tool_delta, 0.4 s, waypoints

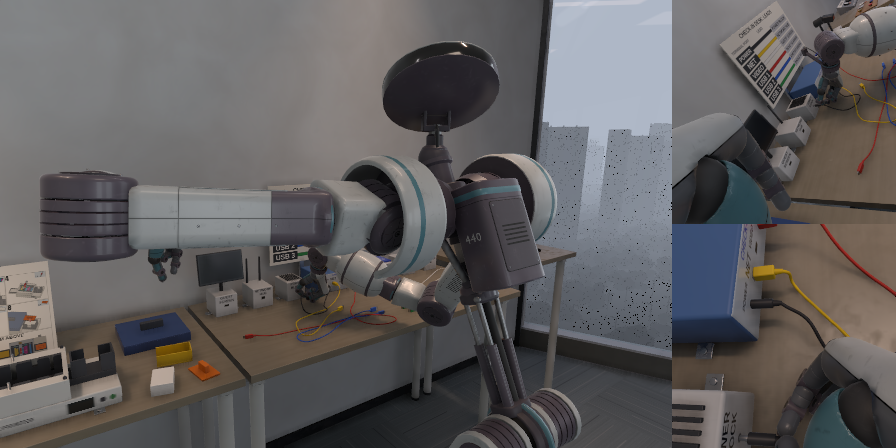R -135 597 1617, -74 64 23, 67 67 31, 0, tips 24 45 133, 29 65 136, 9 56 79. L -451 340 1110, 0 98 18, -31 17 -94, 9, tips 21 -37 153, 23 -79 155, 9 -54 93. Base. Camera 1425, 0 18 98, 100 0 0

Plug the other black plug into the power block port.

R502499500498498501500t501506497i501494496m500500500 L500500500500500500501t500500500i500500500m500500501 B500500500
